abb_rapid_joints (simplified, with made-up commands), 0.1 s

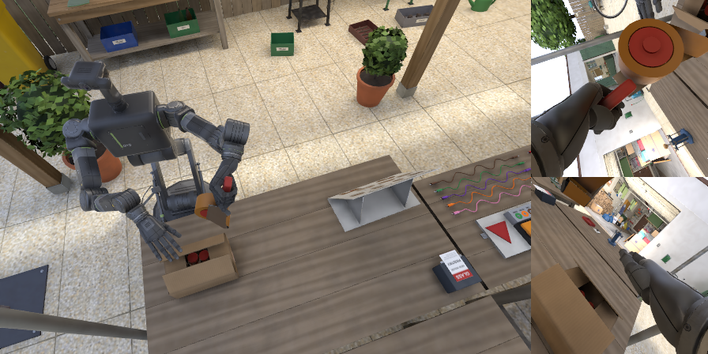R joints 71 -6 -47 75 27 -69 24, 606 150 283, 31 21 -93, 78 51 37, 30, tips 55 104 74, 27 143 97, 4 153 102, -17 141 103, -40 124 84. L joints 101 37 -21 50 63 -83 -98, 657 431 561, 86 27 -44, -28 96 5, 0, tips 22 -67 104, 22 -70 127, 5 -29 84, -9 -26 75, -19 -28 81. Torso joints 297. Base. Camera 1033 483 1281, -53 7 -84, 20 98 -5
T_ROB_R: MoveAbsJ [70.6,-5.7,-46.6,75.4,26.6,-69.2,24.2], v10, fine, tool0;
T_ROB_R: g_MoveTo 29.6;
T_ROB_R: Set_thumb [55.3,103.6,74.0];
T_ROB_R: Set_index [27.1,143.2,97.2];
T_ROB_R: Set_middle [4.1,153.3,102.1];
T_ROB_R: Set_ring [-17.0,140.7,102.7];
T_ROB_R: Set_little [-40.1,124.5,83.5];
T_ROB_L: MoveAbsJ [100.9,36.7,-21.1,49.6,63.5,-83.3,-98.2], v10, fine, tool0;
T_ROB_L: g_MoveTo 0.0;
T_ROB_L: Set_thumb [21.8,-66.9,104.3];
T_ROB_L: Set_index [21.8,-70.2,127.0];
T_ROB_L: Set_middle [5.0,-29.4,84.3];
T_ROB_L: Set_ring [-8.5,-26.3,75.3];
T_ROB_L: Set_little [-18.7,-27.5,81.2];
Set_torso [296.7];
Set_base [0.0,0.0,0.0];

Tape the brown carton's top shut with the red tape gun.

T_ROB_R: MoveAbsJ [70.6,-6.6,-45.0,76.6,25.2,-70.8,23.4], v200, fine, tool0;
T_ROB_R: g_MoveTo 29.8;
T_ROB_R: Set_thumb [54.9,104.0,74.1];
T_ROB_R: Set_index [27.1,143.3,97.1];
T_ROB_R: Set_middle [4.5,152.7,102.9];
T_ROB_R: Set_ring [-17.2,145.0,97.3];
T_ROB_R: Set_little [-40.6,124.8,83.7];
T_ROB_L: MoveAbsJ [102.3,36.4,-20.0,49.9,62.7,-84.8,-97.3], v150, fine, tool0;
T_ROB_L: Set_thumb [21.7,-82.8,88.5];
T_ROB_L: Set_index [20.9,-56.4,124.8];
T_ROB_L: Set_middle [6.0,-25.6,76.8];
T_ROB_L: Set_ring [-8.7,-25.0,73.5];
T_ROB_L: Set_little [-15.5,-26.9,80.3];
Set_torso [274.1];
Set_base [0.0,0.1,0.0];
